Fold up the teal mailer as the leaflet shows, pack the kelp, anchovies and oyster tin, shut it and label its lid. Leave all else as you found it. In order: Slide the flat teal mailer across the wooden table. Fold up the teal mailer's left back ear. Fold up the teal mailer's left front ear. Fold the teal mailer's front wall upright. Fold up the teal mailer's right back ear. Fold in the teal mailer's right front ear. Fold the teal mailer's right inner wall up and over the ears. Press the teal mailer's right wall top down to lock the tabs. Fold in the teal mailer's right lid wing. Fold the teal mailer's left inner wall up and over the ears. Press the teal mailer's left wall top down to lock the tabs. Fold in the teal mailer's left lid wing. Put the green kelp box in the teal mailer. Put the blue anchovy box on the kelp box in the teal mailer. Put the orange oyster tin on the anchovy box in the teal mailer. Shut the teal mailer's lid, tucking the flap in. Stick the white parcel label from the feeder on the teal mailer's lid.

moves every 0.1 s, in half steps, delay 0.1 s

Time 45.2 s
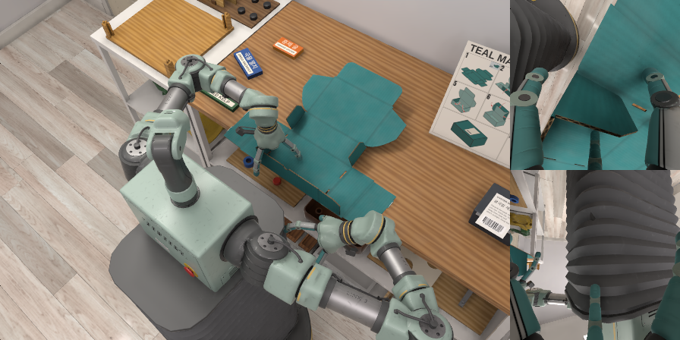C556 R491821406419554522450455426142t500388626i597556628m464521651e554778326 L474835487503600503468498595142t500582647i571459646m429459646e418780528

Rm512493499 Lt500492503
Rm512493499
Rm512493498
Rm512493497 Lm508508504
Rm511494497
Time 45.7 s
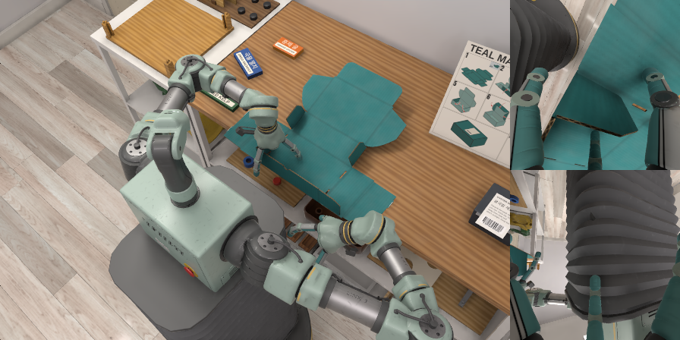C556 R491821406419554522450455426142t500388626i597556627m483510650e554778326 L474835486503600503468498595142t500583647i571459647m429459646e418780528

R500498502
R512502512
R527504528m501499499 Li498500500
R540504538e515506529
R543502543e516506534
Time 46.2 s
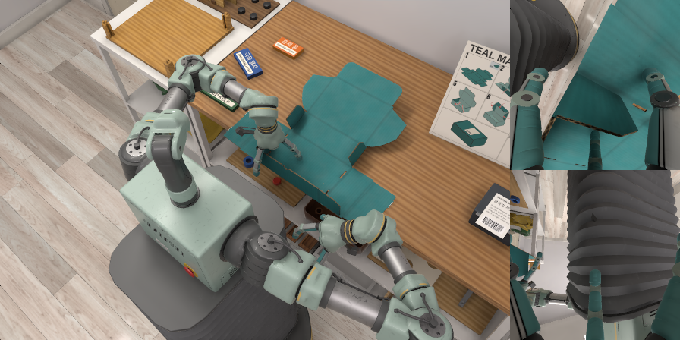C556 R493821408419554522450455426139t500388626i597556627m493504647e555779327 L474835486503600503468498595142t500583647i571459647m429459647e418780528

R542500545e517504540 Li500499500
R540496546
R533492551 Lt500492502
R526486558t500500499
R513480561503500496500t500500499 Lm508507504
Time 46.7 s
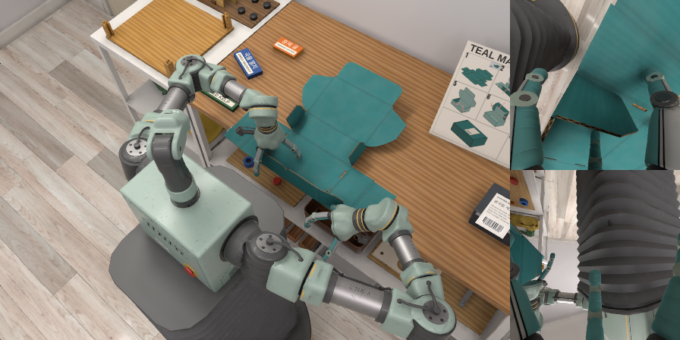C556 R501822416419554522450455426138t500389627i597556627m493504646e558780335 L475835487503600503468498595142t500583647i571458646m428459647e418780528

R500476561505500495500t500500499 Li499501500
R487474559507500493500 Lt500492503m509507504
R477474555507500493500t500498498 Li500501500
R466474550507500493500t500497498
R459474545507500495500t500496498
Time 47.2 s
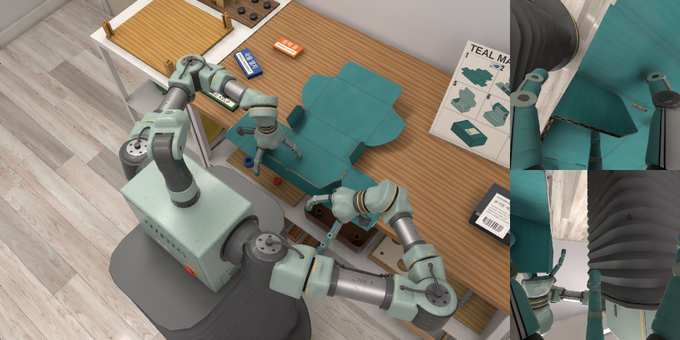C556 R502818427420556523448458425138t500390627i597556627m493504646e561781345 L475835487503600503468498595142t500583646i570459646m428460647e418780528

R450478539507500495500 Lm509506503
R443482532t500497498
R439490521
R437494510t500502501 Lt500491503m509506504
R441498501t500504502 Li499501501
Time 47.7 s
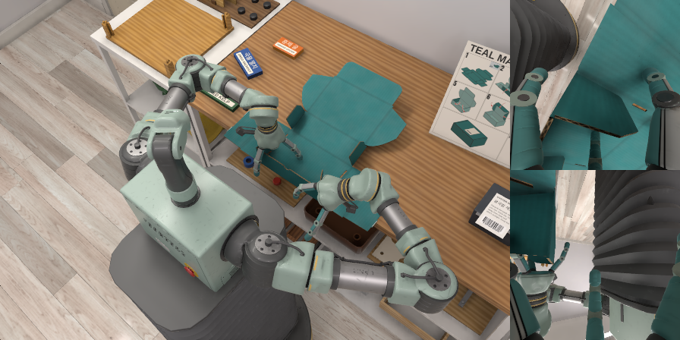C556 R493814435422557526447462424141t500385624i597556627m493504646e563782354 L475835487503600503468498595142t500583646i571459646m428459646e418780528

R445498491t500504502
R459498490t500504502 Li499501501m510506504
hold
Rt500501501 Lt500491504
Rt500499500
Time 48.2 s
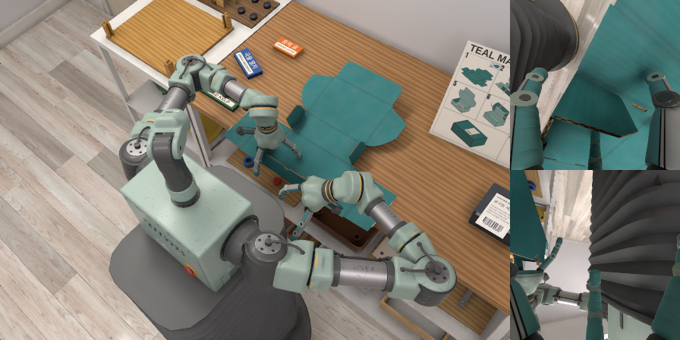C556 R483814434422557526447463424137t500390627i597556627m493504646e563783358 L475835487503600503468498595142t500582646i572459646m429459646e418780528

hold
R496500501t500499501
R498498502
R508474500 Li498501501
R522442494t500504503 Lt500492502
R546432474t500505504
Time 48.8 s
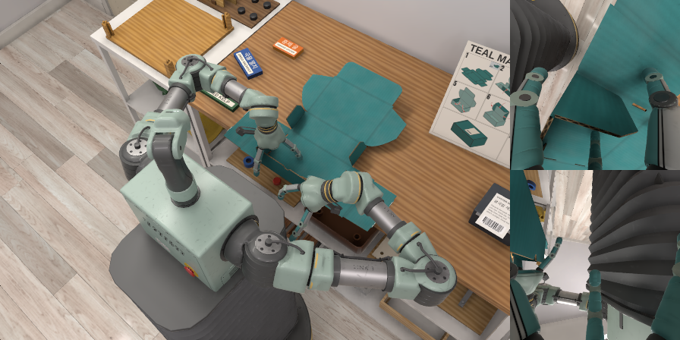C556 R483813434422557526447463424140t500387626i597556627m493504646e563783358 L475835487503600504468498595142t500582647i572459646m429459646e418780528

R569442448 Li498500501
R588466425t500502501 Lt500493503m510506504
R599484409t500498497
R602508405t500497497
R602528405
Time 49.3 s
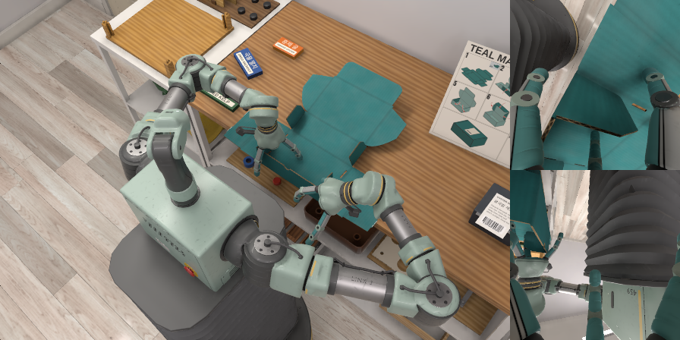C556 R496804424422557526447463424137t500391629i597556627m493504646e561776341 L475835487503600503468498595142t500582647i570459647m429459647e418780528

R601548409 Lt500493502
R600560411
R598566413
R596568413
R584574424
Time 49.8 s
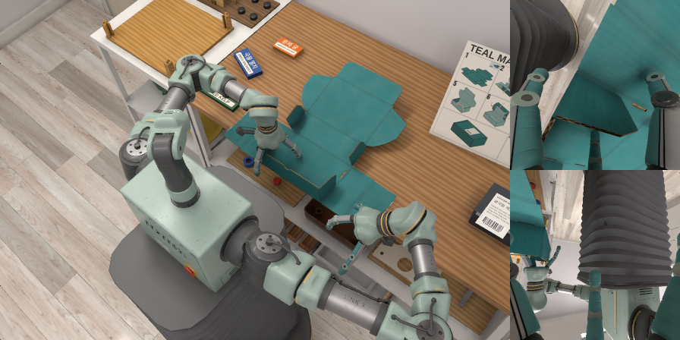C556 R517813406422557526447462424138t500389627i597556627m493504646e552773322 L475835487503600503468498595142t500582647i570459647m429459647e418780528

R566580441 Li500501500
R537586466 Li500500499m510505504
R510586492
R481568517
R459542535
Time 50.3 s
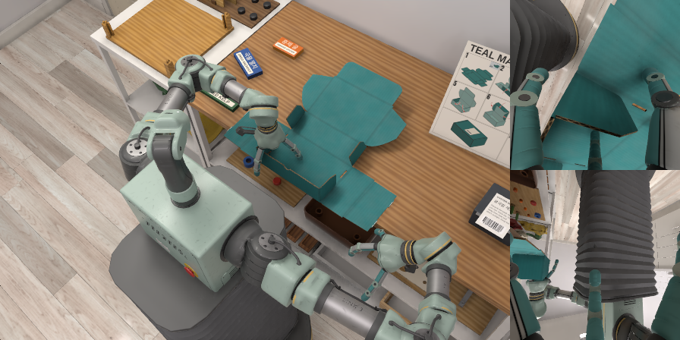C556 R529828395422557526447462424138t500389627i597556627m493504646e550774318 L475835487503600503468498595142t500582646i571459646m429459647e418780528

R456502540 Li500500501
R465468534
R479438526
R488418522
R487406526500498500500e508482510
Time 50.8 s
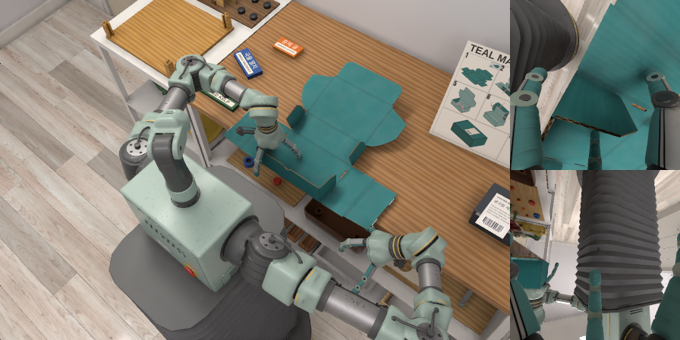C556 R522830401422557526447462424138t500389627i597556627m493504646e551776321 L475835487503600503468498595142t500582647i572459646m429459647e418780528

R485400534e514482523
R481406547498492502500 Li498501501
R476414561497488504500
R474428572495482505500
R479440579495480505500t500501499
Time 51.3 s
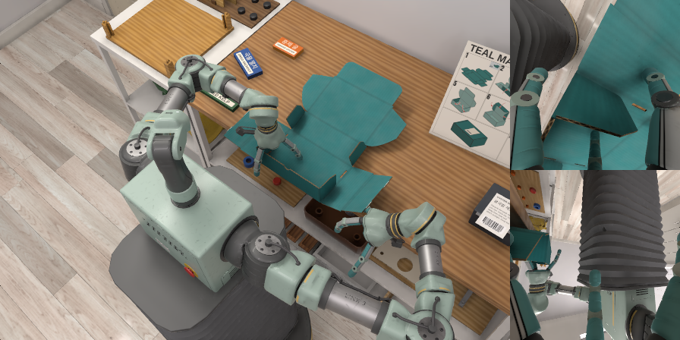C556 R520812408421557523449461423138t500389627i597556627m493504646e554773326 L475835487503600503468498595142t500582646i571459647m429459647e418780528

R489462588495476505500t500501500
R504482594495474503500 Lm509506504
R520502599495474503500t500498499
R529514601495474503500t500497498 Lt500494503i499500500
R542528600495478503500t500496497
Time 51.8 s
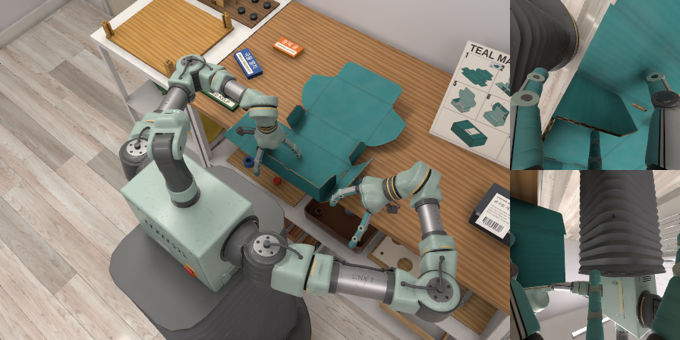C556 R519805424417555509463457418138t500390627i597556627m493504646e563776349 L475835487503600503468498595142t500582646i571459647m429459647e418780528

R553540598498482502500t500496497
R560550593500488500500 Lt500494502m509505503
R562554589500490500500t500497498
R562556581t500499499
R559554574t500502501
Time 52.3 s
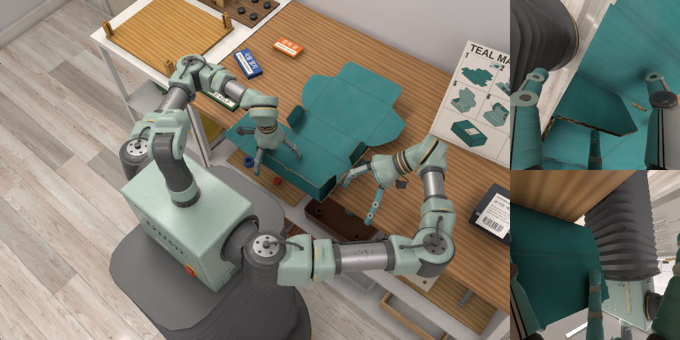C556 R529813442416554498473455415140t500387625i597556627m493504646e564778375 L475835487503600503468498595142t500582647i571459647m429459647e418780528

R555554565500498498500
R550552560m499499501 Lt500495502
R526542554502498498500
R499528547504498499500m499498501
R474512540506498499500
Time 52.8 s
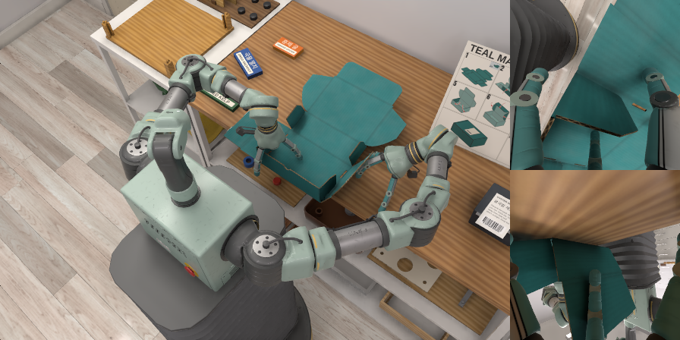C556 R540823455416554496475455414139t500389626i597556627m493504647e561780394 L475835487503600503468498595142t500582647i571459647m429459647e418780528

R461504533506498501500m500499500
R455492522503500507500m500499499
R455482510501502515500m499500499 Lt500495501
R462468499500504520500m498501499
R467460490499508524500t500499500m495503500
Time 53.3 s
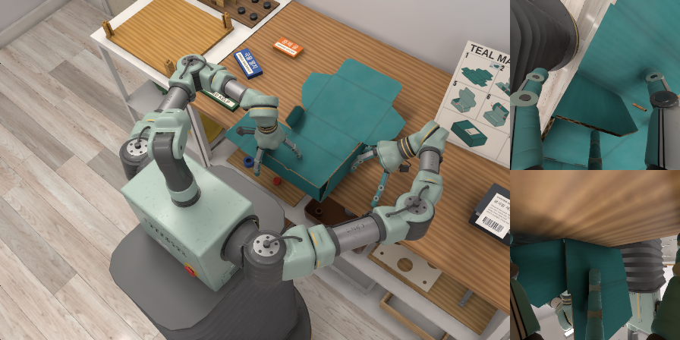C556 R534824461414552497477457413137t500388626i597556627m495502646e559783398 L475835487503600503468498595142t500583647i571459647m429459647e418780528

R470456484501510525500m493504501 Lm508505504
R469456482501512527500t500501501m491505504 Li500501500
R468460478501514525500t500503503m493503505 Li500501500
R468462478501512525500t500506504m499499503 Li500501500
R468468476502510523500 Lt500494503i500499500
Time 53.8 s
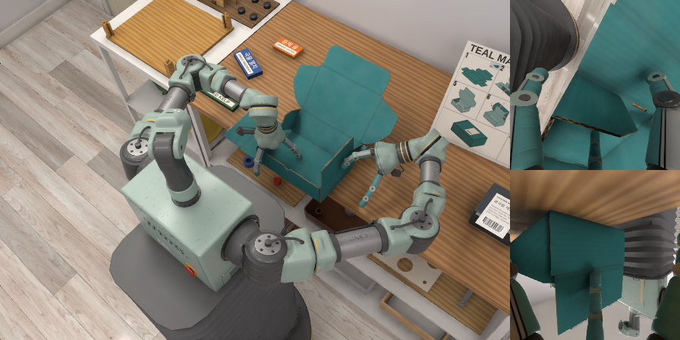C556 R529816458407538504477454414142t500387625i597556627m490507647e561786389 L475835487503600503468498595142t500583646i571459646m429459647e418780528

R468474476503508519500 Li500499500m508505503
R470476476503508517500
R470478476503506515500 Lm506505502
R475480481502504513500
Li498500501
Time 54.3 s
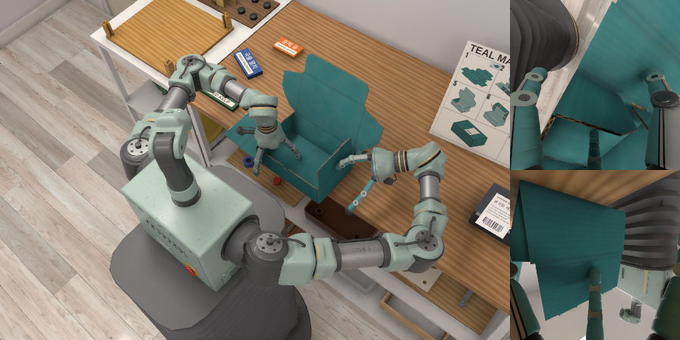C556 R524812454404526512476452416138t500389627i597556627m493504647e562791379 L475835487503600503469498595142t500583647i572459646m431458647e418780528

R489492496501500504500 Lm504506502
R492496498
hold
R494496499 Lm503507503
hold
R483496503498508500500
